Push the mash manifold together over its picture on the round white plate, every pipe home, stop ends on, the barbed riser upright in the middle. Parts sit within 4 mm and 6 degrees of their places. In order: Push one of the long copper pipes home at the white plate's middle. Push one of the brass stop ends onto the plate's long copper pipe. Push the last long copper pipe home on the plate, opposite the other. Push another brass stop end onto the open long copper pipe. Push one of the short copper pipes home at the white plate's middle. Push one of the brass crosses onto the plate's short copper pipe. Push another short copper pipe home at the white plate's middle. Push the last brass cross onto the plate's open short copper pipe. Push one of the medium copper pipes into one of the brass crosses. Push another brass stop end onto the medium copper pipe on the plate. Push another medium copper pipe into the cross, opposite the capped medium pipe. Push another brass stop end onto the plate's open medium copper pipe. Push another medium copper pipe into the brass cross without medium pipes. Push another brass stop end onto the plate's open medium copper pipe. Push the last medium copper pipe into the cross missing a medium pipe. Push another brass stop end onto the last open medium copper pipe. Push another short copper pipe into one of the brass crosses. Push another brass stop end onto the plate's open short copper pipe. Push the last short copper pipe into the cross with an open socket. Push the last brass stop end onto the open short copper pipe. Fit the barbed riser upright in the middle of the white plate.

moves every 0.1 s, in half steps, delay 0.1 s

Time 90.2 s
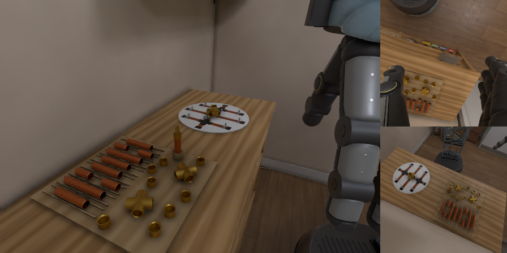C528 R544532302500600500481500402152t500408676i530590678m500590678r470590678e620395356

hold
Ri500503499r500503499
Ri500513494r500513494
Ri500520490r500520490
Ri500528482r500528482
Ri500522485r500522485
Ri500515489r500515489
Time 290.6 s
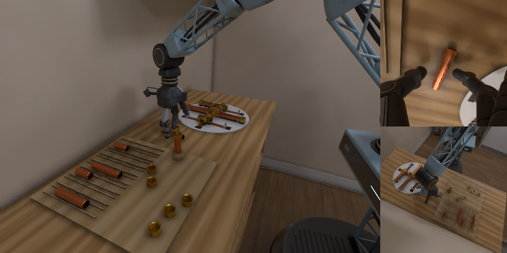C528 R483599438500600501528499596049t500455676i530623658m500528678r470625657e558474369

R500504500500540500500t500512500
R500510500500528500500t500508500
R500516500500516500500t500503499i500500499m500493498r500499501
R500514503500508500500t500501500i500501499m500499500r500499500
R500512500t500504500m500501500r500499500
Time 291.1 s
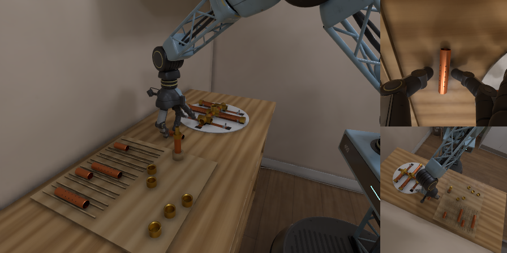C528 R482602438500600501553499585033t500467676i530622659m500524677r470625657e555478365

R500506500t500503500m500498500
Rt500508498i500499500m500490497r500496504
Rt500502500i500503497m500502500r500501499
Ri500504496
Ri500505496m500507502
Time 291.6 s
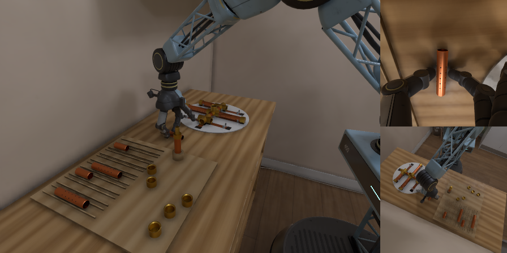C528 R482603438500600501553499585025t500472675i530619662m500521676r470622659e554478365

Ri500505496
Ri500505496
Ri500502498
R500502500
R501504502498500501500
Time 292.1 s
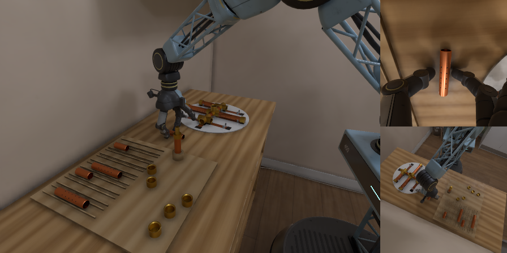C528 R482603438500600501553499585031t500471676i530624657m500526678r470624657e554478365

R501504502t500503500m500497500
R501504502t500504500m500495500
Rt500504500
Rt500505500m500495500
Rm500495500
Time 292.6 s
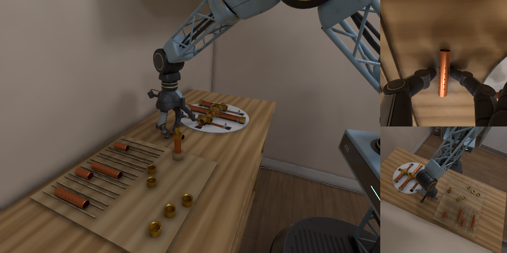C528 R482603438500600500553500585024t500474676i530625657m500521678r470624657e554478366

R503504500t500505500
Rt500505500m500495500
Rt500501500m500499500
R501504502t500503499i500498501m500494498r500500501
Rt500507497i500493506m500489495r500497503
R500502500t500510496i500493506m500486494r500493506
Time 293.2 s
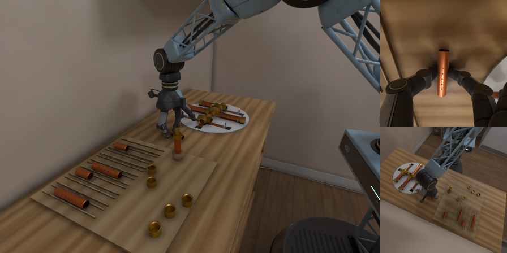C528 R483603438499600500553500585019t500476676i530624658m500518678r470625656e554478366

R501496502i500492506r500493506
R503478503i500492506r500492506
R505454503t500509497i500492506m500487495r500492506
R521438514i500492505r500492506
R544438532i500492505r500492505e532464505
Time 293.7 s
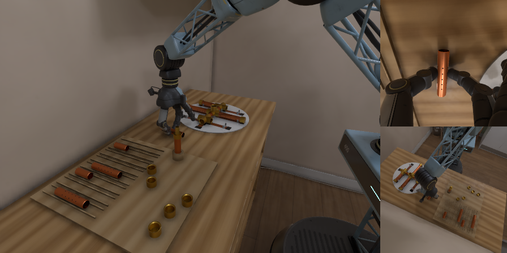C528 R483597439500600500553500585016t500477675i530612667m500517677r470614666e558474366

R570454552499498498500i500492505r500492505
R587474563i500492505r500492505
R598488570i500492504r500492505
R602494572502500499500r500492504
R602494572
